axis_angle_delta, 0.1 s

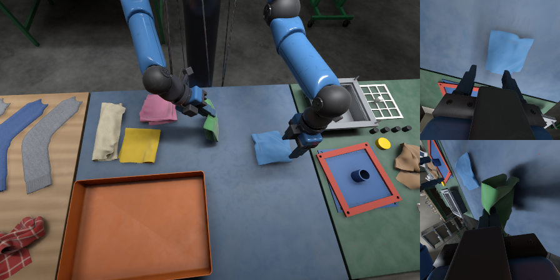R 396 44 130, 0 69 -72, 0 -72 -69, 6. L 512 312 132, 11 1 -99, -99 -13 -11, 60. Base. Camera 738 10 704, -39 5 -92, 0 100 6

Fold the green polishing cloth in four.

right position: 0.0 -0.5 -0.2; rotation: -0.59 0.75 -0.30 0.1; gripper: 0.0
left position: 0.0 0.0 0.0
base: 0.0 0.0 0.0
